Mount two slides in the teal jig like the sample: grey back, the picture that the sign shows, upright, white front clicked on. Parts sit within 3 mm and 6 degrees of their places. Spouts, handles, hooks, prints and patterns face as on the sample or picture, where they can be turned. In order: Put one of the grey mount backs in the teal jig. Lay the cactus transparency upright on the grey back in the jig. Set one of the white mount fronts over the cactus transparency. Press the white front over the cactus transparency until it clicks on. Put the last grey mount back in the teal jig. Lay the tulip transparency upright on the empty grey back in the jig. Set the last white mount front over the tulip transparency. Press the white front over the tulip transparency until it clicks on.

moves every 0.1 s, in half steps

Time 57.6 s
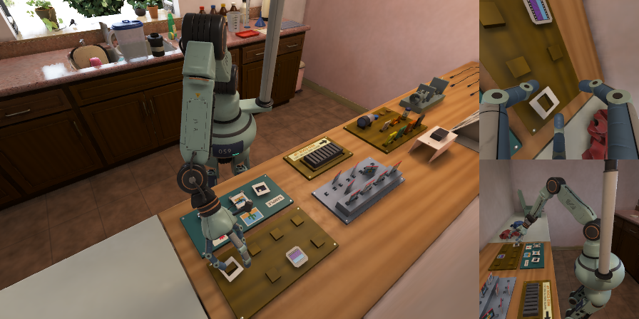C543 R500656323544576453463468413071t500456646i538522647m462522647e479545411

hold
R500500500
hold
hold
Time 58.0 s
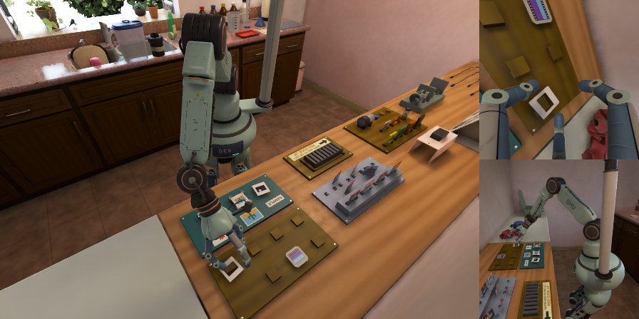C543 R500656323544576453463468413071t500456646i538522647m462522647e479545411

R496512492
R492522487
R489530485
R489530485
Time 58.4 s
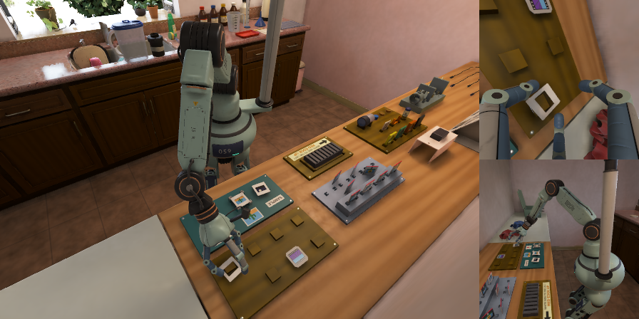C543 R498661320544576453463468413071t500456646i538522647m462522647e478549409

R494530491
R499524497
R500516500
R500510500
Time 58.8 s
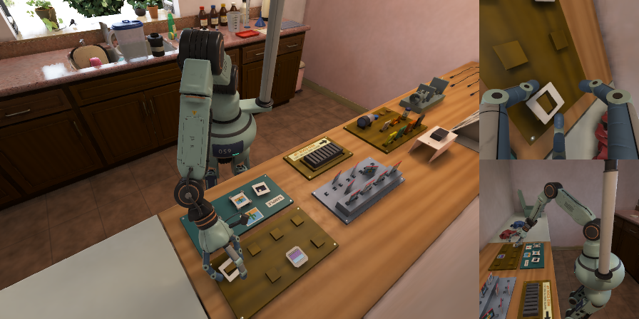C543 R498665319544576453463468413071t500456646i538522647m462522647e478553406

hold
hold
hold
R500502500t500505500i496497500m504498500
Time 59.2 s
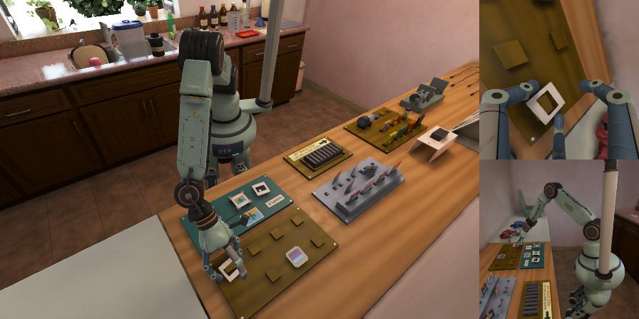C543 R498666319544576453463468413071t500456646i537522647m463521647e478553406

hold
R500502500t500505500i496497500m505497500
Rt500505500i495498500m505497500
Rt500505500i496498500
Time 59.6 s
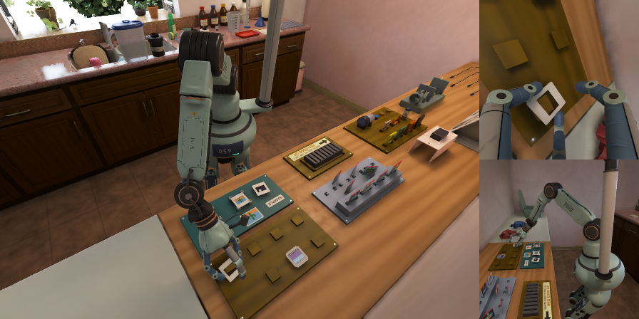C543 R498666319544576453463468413059t500462647i532518647m468519647e477553406

Rt500501500i498499499m502499499
R500498500m502498499
R500490500
R498478506t500503500i499499500m502497500
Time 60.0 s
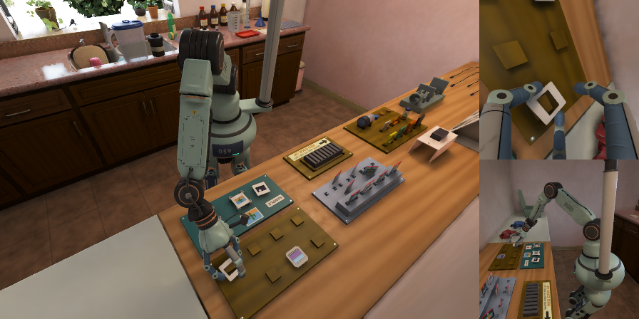C543 R498664319544576453463468413058t500462647i531518646m468519646e478553406

R490466522
R480462540500502500500
R471468565500506500500
R463480583500508500500
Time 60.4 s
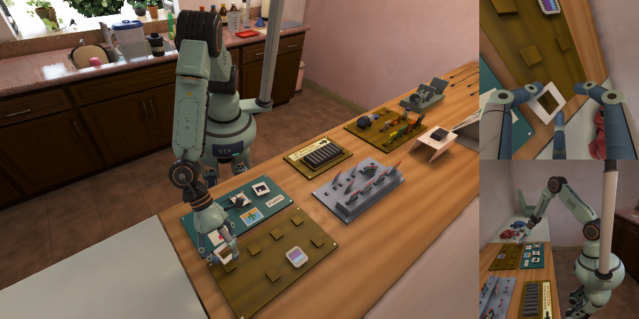C543 R493657330543576451460468414057t500463647i530517646m468519647e476544413

R457490594502510501500
R459498593502510501500
R457506592500510500500
R460514587500510500500
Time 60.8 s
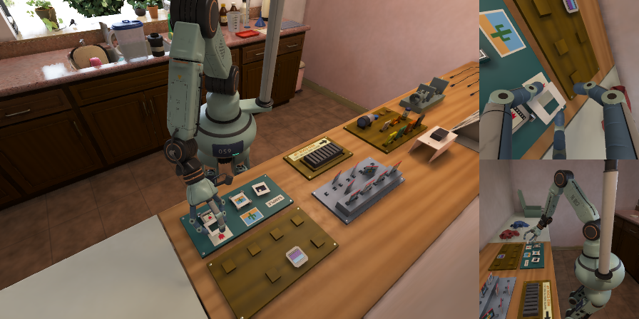C543 R483657350539576448454467418057t500463647i530517646m468519647e473535422

R467518574502510501500
R474518555502506501500
R485514533501504498500
R492510516
